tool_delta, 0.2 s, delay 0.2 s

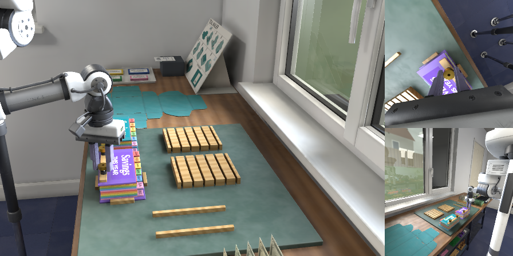R -217 525 952, 0 100 1, -98 0 20, 25. Base. Camera 627, 1 40 92, 100 -2 0

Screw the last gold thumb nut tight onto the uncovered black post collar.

R501500500500500568510 B500500500
